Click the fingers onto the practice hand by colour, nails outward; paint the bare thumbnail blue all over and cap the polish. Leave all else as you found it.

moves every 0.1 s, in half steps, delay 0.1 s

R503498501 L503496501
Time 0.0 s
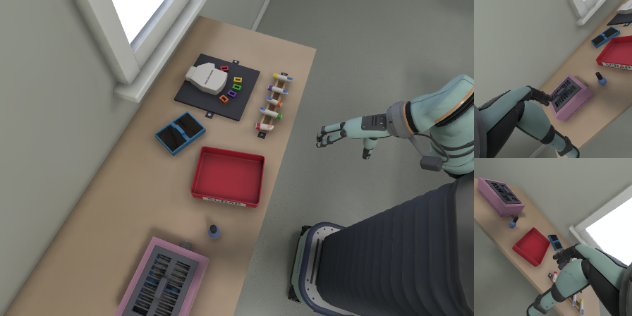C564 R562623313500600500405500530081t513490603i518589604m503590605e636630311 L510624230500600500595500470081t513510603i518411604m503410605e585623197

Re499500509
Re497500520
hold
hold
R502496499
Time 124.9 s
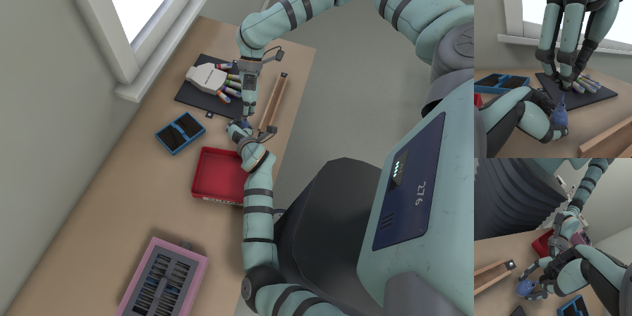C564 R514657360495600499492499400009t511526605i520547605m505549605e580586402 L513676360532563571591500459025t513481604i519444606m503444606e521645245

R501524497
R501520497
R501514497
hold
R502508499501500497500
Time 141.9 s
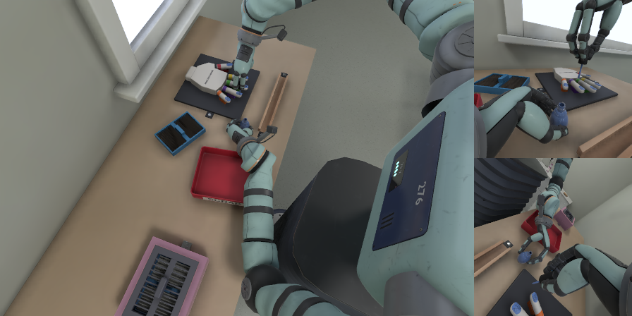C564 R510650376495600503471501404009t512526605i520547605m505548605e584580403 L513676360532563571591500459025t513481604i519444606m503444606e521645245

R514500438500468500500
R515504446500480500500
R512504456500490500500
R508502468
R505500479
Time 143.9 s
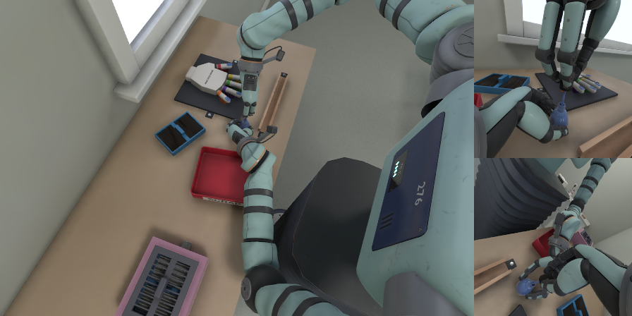C564 R514655360495600501492501400009t512526605i520547605m505548605e580584402 L513676360532563571591500459025t513481604i519444606m503444606e521645245

R499512498
R501518497
R501520497
R501518497
R501516497
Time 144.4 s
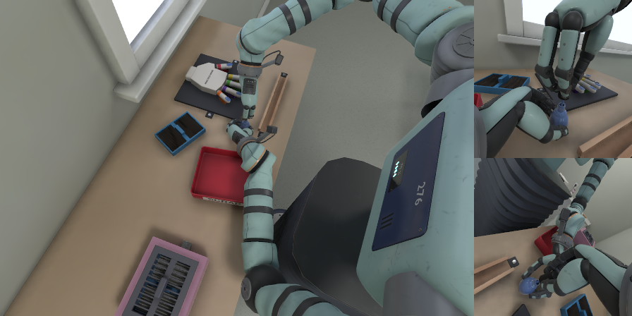C564 R514660360495600501492501400009t512526605i520547606m505548605e579587401 L513676360532563571591500459025t513481604i519444606m503444606e521645245

R501512497
R501508497
R499504496
hold
R501498496
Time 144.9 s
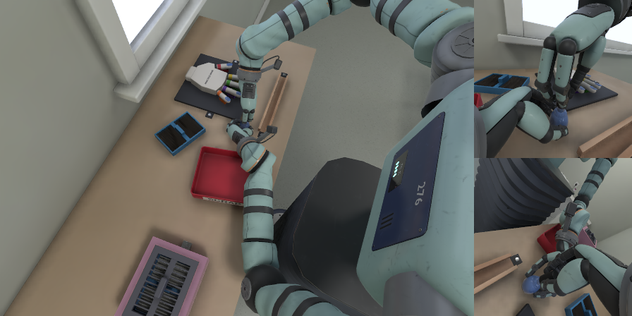C564 R514663360495600501492501400009t512526605i520547606m505548605e578589401 L513676360532563571591500459025t513481604i519444606m503444606e521645245

R502498495
R505498496
R506498498
R504498501
R501498502
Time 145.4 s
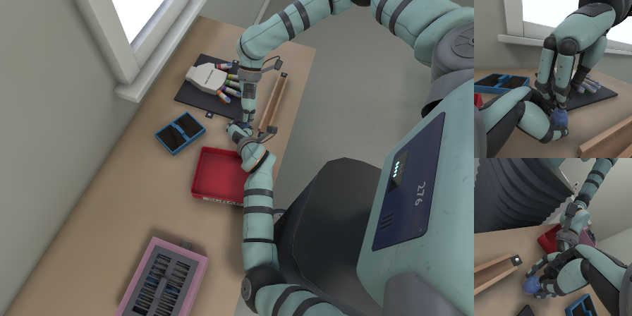C564 R515663360494600502492501400009t512526605i520547606m505548605e579589401 L513676360532563571591500459025t513482605i519444606m503444605e521645245

R498498501
R498498501
R497498499
R496498495
R498496494
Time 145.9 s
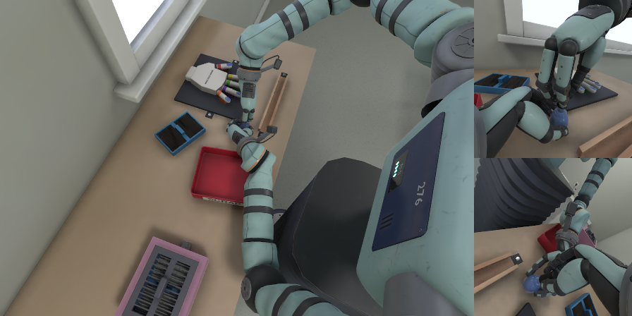C564 R514664360495600501492501400009t512526605i520547606m505549605e579589401 L513676360532563571591500459025t513482605i519444606m503444606e521645245

R500496494
R502496493
R504496494
R504500499
R503500501
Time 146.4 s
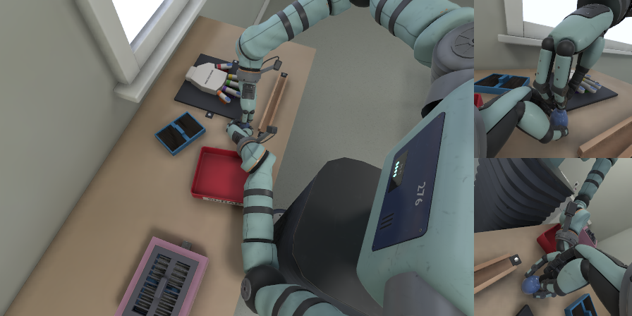C564 R514663360495600502492501400009t512526605i520547606m505548605e579589401 L513676360532563571591500459025t513482605i519444606m503444606e521645245

hold
hold
R501498497
hold
R501498497500494500500
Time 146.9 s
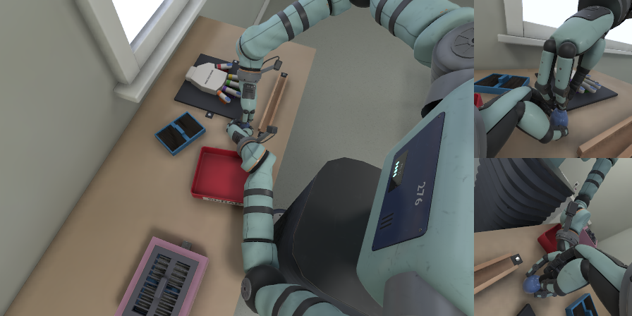C564 R514664360495600502492501400009t512526605i520547606m505549605e579589401 L513676360532563571591500459025t513482605i519444606m503444606e521645245

R501498497500464500500e473504490
R502498499500434500500
R502498499500422500500
R502498499502418499500
R502498499502416499500e436502469
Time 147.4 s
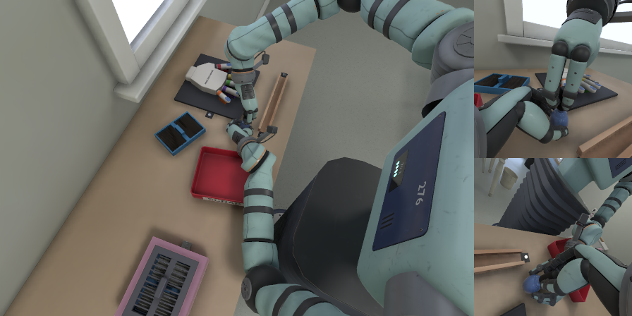C564 R515664360494600498541501409009t512526605i520547606m505548605e567592396 L513676360532563571591500459025t513482605i519444606m503444605e521645245

R502498499502416499500
R502498499502418499500
R502498499502418499500
R500498500502418499500
R500498500502418499500
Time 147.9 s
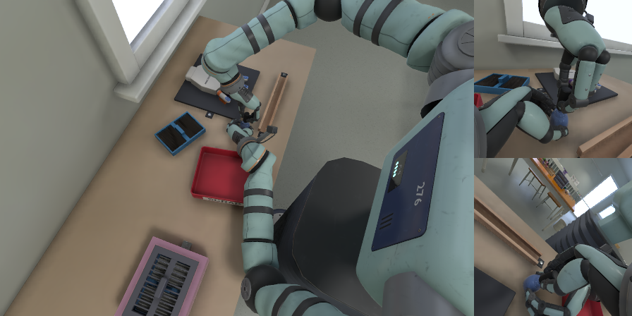C564 R515664361497600495594501465009t512526605i520547606m505548605e555592389 L513676360532563571591500459025t513482605i519444606m503444605e521645245

R500498500502416499500
R502498499502416499500
R500498500502418499500
R500498500500420500500
R499500498500418500500
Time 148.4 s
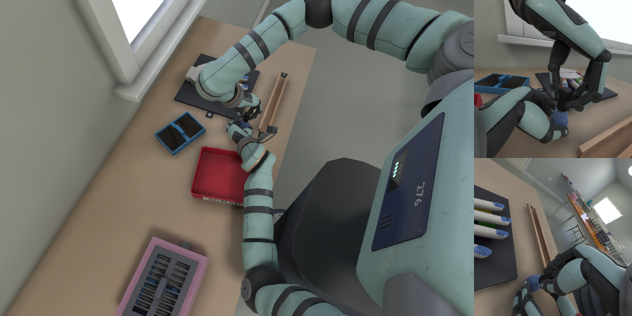C564 R514665361501600495591501542009t512526605i520547606m505548605e550593385 L513676360532563571591500459025t513482605i519444606m503444605e521645245

R499500498502424499500
R501498497502454499500
hold
hold
R502496499
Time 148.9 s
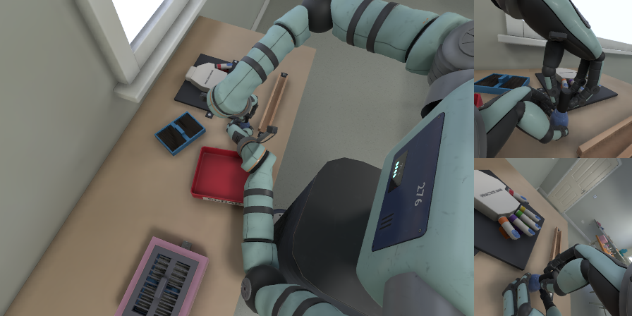C564 R514665361504600496563500577009t513526605i520547606m505548605e551595385 L513676360532563571591500459025t513482605i519444606m503444605e521645245

R502496499500502500500
R502496499502536499500
R503498497503578497500
R503498497503600497500
R503496497505606496500
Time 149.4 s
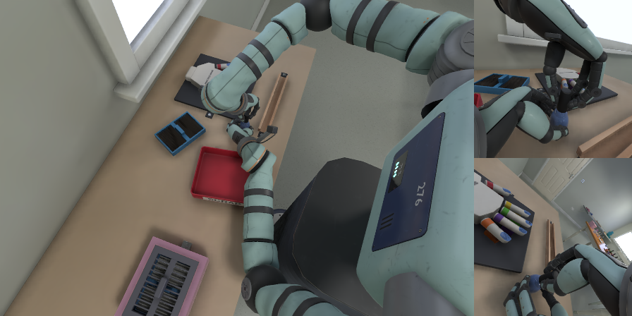C564 R514665361504600496588499547009t512526605i520547606m505548605e549592384 L513676360532563571591500459025t513482605i519444606m503444605e521645245

R505498496504606494500
R503498497503604497500
R503498497503604497500
R502498495502606495500
R502498495502606495500
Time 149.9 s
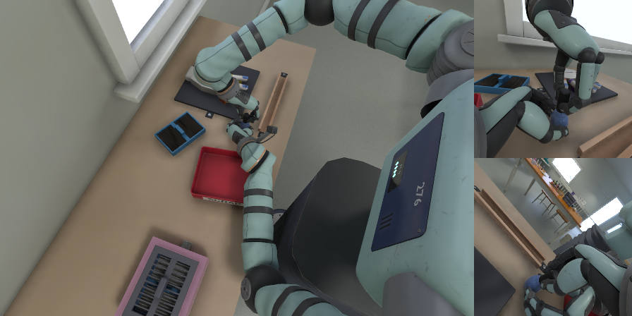C564 R514665361503600497587495451009t512526605i520547606m505548605e555592389 L513676360532563571591500459025t513482605i519444606m503444605e521645245

R502498495503606497500e561496540
R501498496503606497500
R501498496503606497500
R501498496503606497500e571484534
R499498498503606497500 Lt503469489
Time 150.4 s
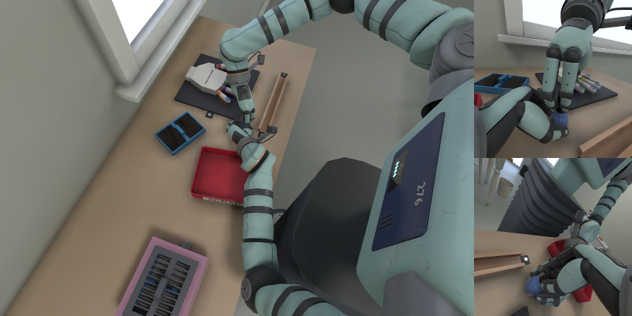C564 R514665360504600497504497400009t512526605i520547606m505548605e573589399 L513676360532563571591500459025t513482605i519444606m503444605e521645245

R499500498503606497500
R499500498503604497500e532450514
R499498498502582499500
R499498496500552500500
R499498496500538500500
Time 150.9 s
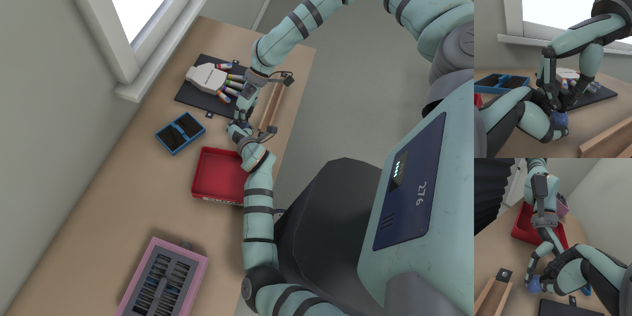C564 R514666360504600497426501433009t512526605i520547606m505549605e580576402 L513676360532563571591500459025t513482605i519444606m503444606e521645245

R501498497501534497500
R502498495501534497500
R502498495502534499500
R502498499500524500500
R500498500500510500500t503519493
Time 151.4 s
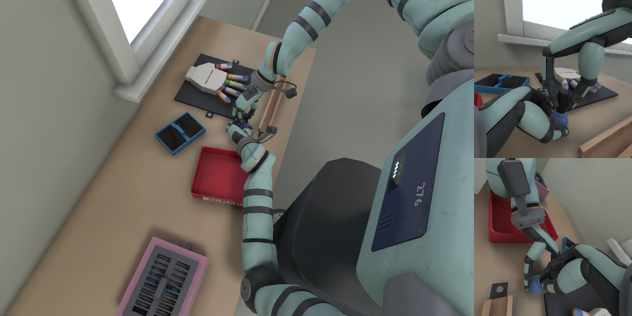C564 R514666360504600496409502459009t511526605i520547605m505549605e582577403 L513676360532563571591500459025t513482605i519444606m503444605e521645245

hold
hold
hold
hold
R503498497504498505500t502512497i499496499m500493497
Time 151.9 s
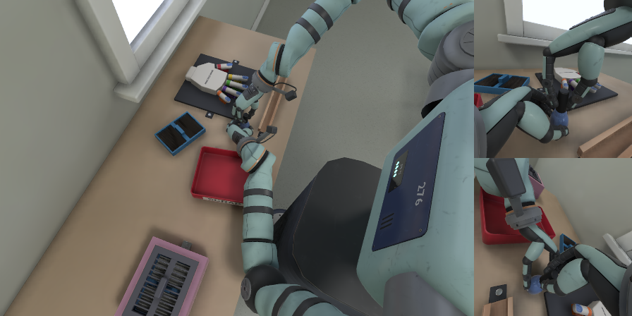C564 R513666360504600496408502461009t512526605i520547605m505549605e583578403 L513676360532563571591500459025t514482605i519444606m503444605e521645245

R503498497509494507500t500502500i500499500m500499500
R501498496506492506500t500499500i500501500m500501500
R501498496503488501500t500499500i500502500m500502500
R501498496500480500500t500499500i500503500m500503500
R502498495500472500500t500498500i500503500m500503500
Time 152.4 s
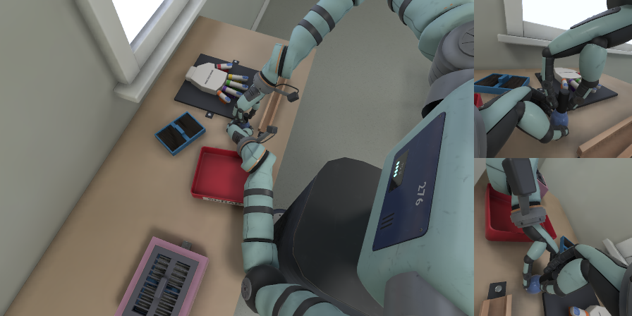C564 R514666360500600500411500454013t512523605i520548606m505550605e582577403 L513676360532563571591500459025t514482605i519444606m503444605e521645245

R499498498502470499500t500495499i500508499m500507500e450452484
R498498501502470499500t501496499i500507500m500505500e493504498
R500496500500468500500t501498499e524544508
R506496498500462500500t501501500
R503494497500440500500t500502500
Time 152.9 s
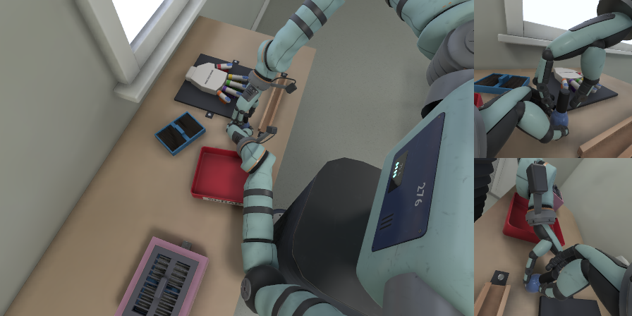C564 R513666360500600501429501430024t512520604i520556606m505556605e581578403 L513676360532563571591500459025t514482605i519444606m503444605e521646245

R502498495500416500500t500502500
R502496495498408501500
R501496496499408498500
R501496497500406500500
R503496497500406500500e432512469
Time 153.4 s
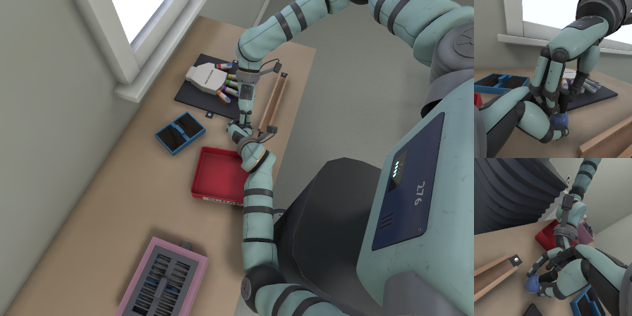C564 R514666360500600500501500400022t512522604i520556606m505556605e572590399 L513676360532563571591500459025t514482605i519444606m503444605e521645245

R504498499502408499500
R504498499504408499500
R502498499504406499500
R502496499504406499500e442496461
R502496499504408501500
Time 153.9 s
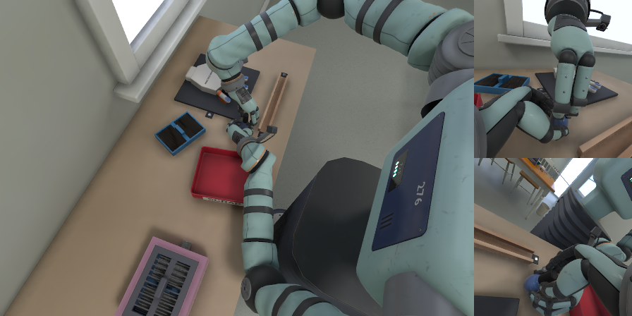C564 R514666360500600499578499438022t512522604i520556606m505556605e555591389 L513676360532563571591500459025t514482605i519444606m503444605e521645245

R503496501503408501500
R503496501502406499500
R502498499504406501500
R500498500503408501500e482494485
R500496500502408499500
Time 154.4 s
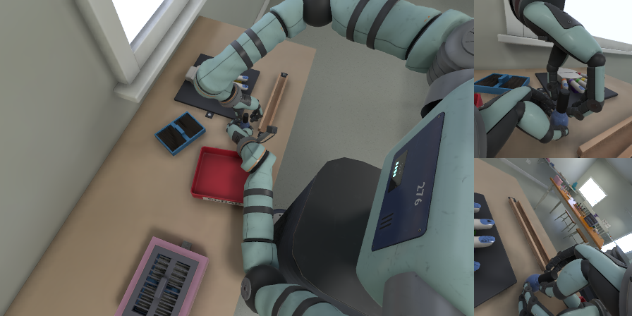C564 R514666361500600499598500522022t512522604i520556606m505556605e548590384 L513676360532563571591500459025t514482605i519444606m503444605e521645245

R502496499502408499500 Lt501469489i498520493
R502498499503418501500
R502496499501452502500
hold
R499498498
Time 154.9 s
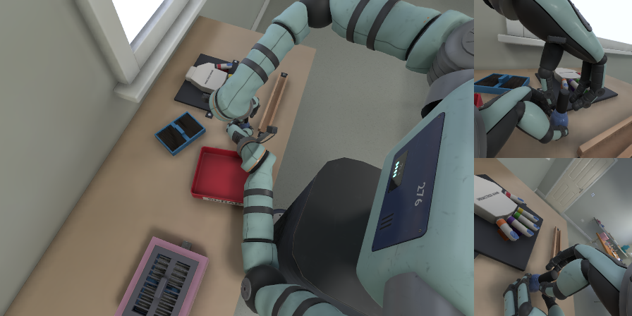C564 R514665361500600500563500578022t512522604i520556606m505556605e550591385 L513676360532563571591500459025t513482605i518444606m503444606e521645245

hold
Rt500503500i500495499m500497500
R502496499500502500500t500505500i500494499m500496500
R502496499500504500500i500494500m500496500
R501498497500506500500t500499500i500496500m500496500
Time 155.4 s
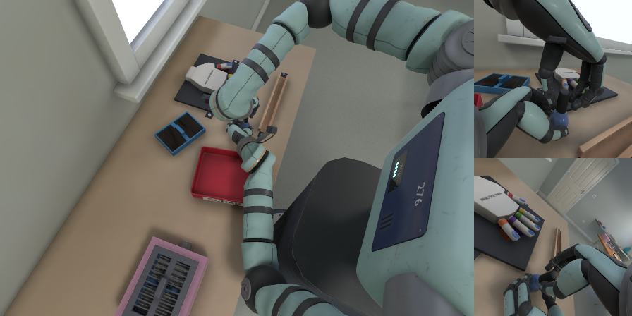C564 R514665361500600500564500577017t512524605i520552605m505554605e550591384 L513676360532563571591500459025t513482605i518444606m503444605e521645245

R501498497502506499500t500499500i500496500m500496500
R502496499502504499500i500495500m500496500
R502496499500514500500i500495500m500495500
R501498497500552500500i500501500m500495500
R501498497500586500500m500495500
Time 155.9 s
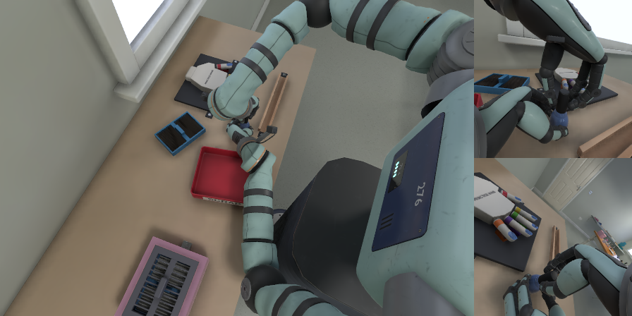C564 R514665361500600500574500568013t512522605i521547606m505548605e548590383 L513676360532563571591500459025t513482605i518444606m503444606e521645245

R501498496500600500500t501507499i499496499m500499499
R501498496501604502500t502514496i498492498m500496497
R501498497501604502500t503520493i498489496m500493495
R501498497498604501500t503518494i498490496
R501498497498602501500t504518494i498490496m499491496
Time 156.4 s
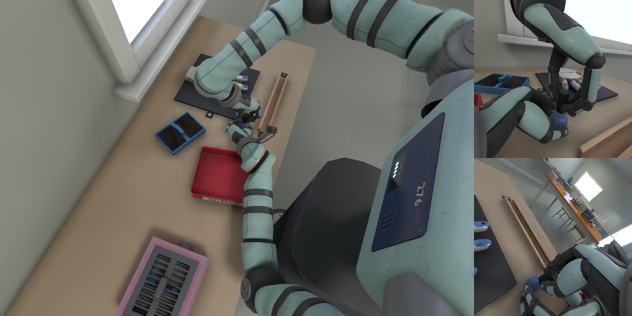C564 R514666360500600501598500478010t511525604i520547606m506548605e551589386 L513676360532563571591500459025t513482605i518444606m503444606e521645245

R501498497500602500500
R501498497500604500500e556498538
R501498497499602503500
R500498500499602503500
R500498500500604500500e569488535
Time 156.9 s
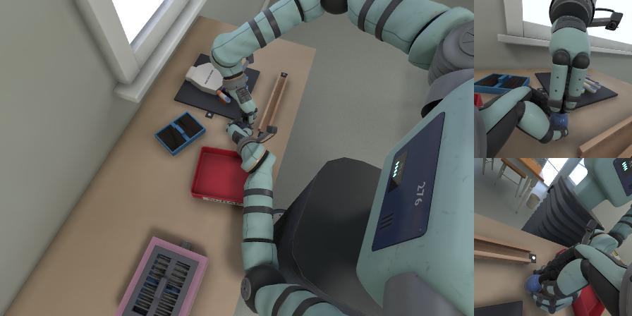C564 R514666360500600500535500406009t511525604i521546605m505547605e567589397 L513676360532563571591500459025t513482605i518444606m503444606e521645245

R502498499500604500500
R502498499501602502500
R500498500501604502500e546460518
R500500500501598502500
R502498499501572504500
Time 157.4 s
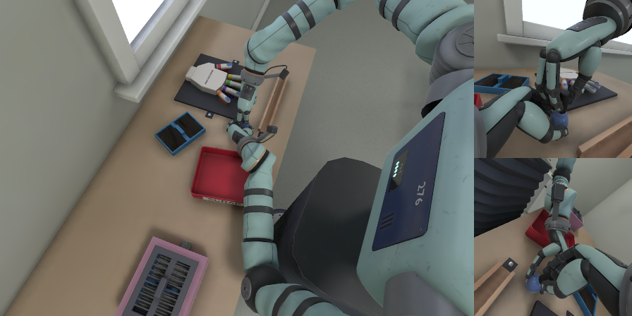C564 R514666361501600501441501420009t511526604i521547606m505547605e580578402 L513676360532563571591500459025t513482605i518444606m503444606e521645245

R503498497501548502500e483456495
R502498495498538501500t505517495i497489496
R502498495500538500500
R503498497500538500500
R504496499501526502500
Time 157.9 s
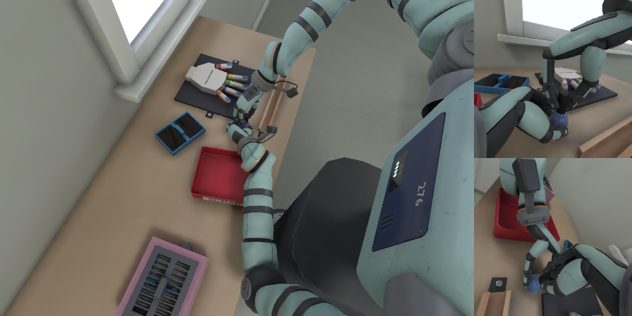C564 R513666360501600500411500454009t512525604i521546606m505547605e585580403 L513676360532563571591500459025t513482605i518444606m503444606e521645245

hold
hold
Rt504513497i497491497m500494497
R501498497t503511497i498492497m500495497
Rt501505499i499497499m500498499
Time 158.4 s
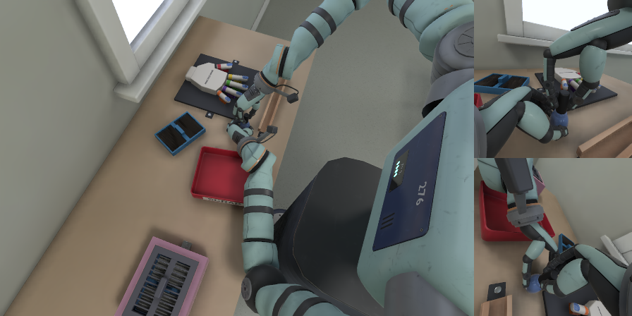C564 R513666361500600500408500461010t512525605i520547606m505547605e586582404 L513676360532563571591500459025t513482605i518444606m503444606e521645245

R501498497502496499500t500500499i501500500m500501500
R501498497502492499500t500499500i500501500
R501498497500488500500t500498500i500502500m500502500
R501498497500482500500t500498500i499502500m500502500
R502498495500474500500t500496500i500505499m500505500
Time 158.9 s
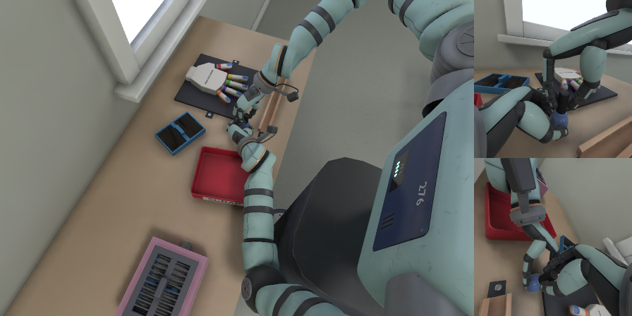C564 R514666361500600500411500454014t512523605i521549606m505549605e584579403 L513676360532563571591500459025t513482605i518444606m503444606e521645245

R502498495499470498500i500510499m500508500e442440484
R500496500502472499500t501499500i499508499m500509500e452452485
R498496501503472501500t501501500i499504500m500505500
R501496496500470500500m500501500
R503496497499456498500
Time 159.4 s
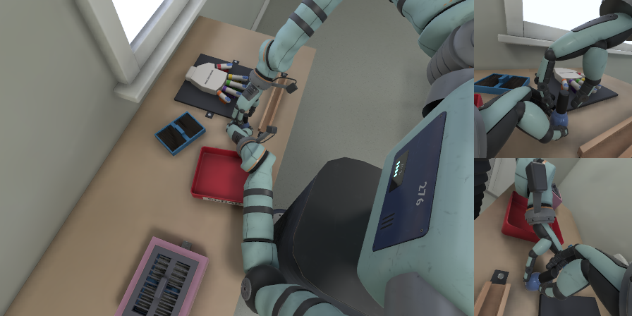C564 R513666361500600501426501432025t513521605i520558605m505558605e578574402 L513676360532563571591500459025t513482605i518444606m503444606e521645245

R503496497500432500500t500501500
R502496495498412501500m500499500
R501496496498406501500e456536484
R501498496500404500500
R503496497502404499500
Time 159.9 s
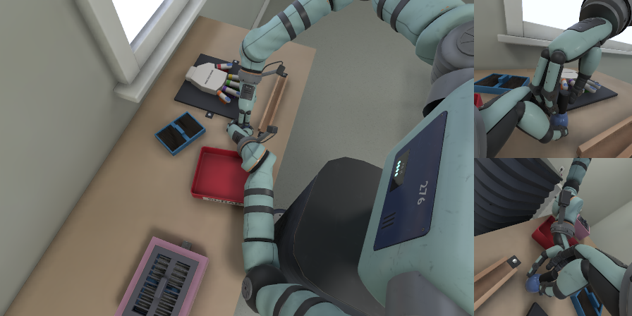C564 R514666361500600500490500400023t513522605i520557606m505557605e572587399 L513676360532563571591500459025t513482605i518444606m503444606e521645245

R503496497502404499500
R502498499502406499500e430506463
R502498499502406499500
R502496499504404499500
R502496499504404501500
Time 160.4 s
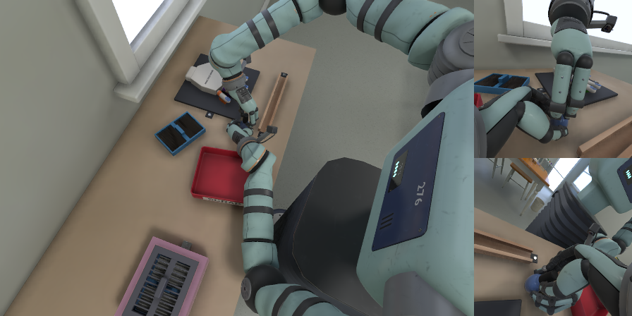C564 R514666360500600499573499431022t513522605i520557606m505557605e556590390 L513676360532563571591500459025t513482605i518444606m503444606e521645245

R503496501504404501500e454494465
R503496501504404499500
R503498501504404501500
R500498500503406501500
R500496500502406499500
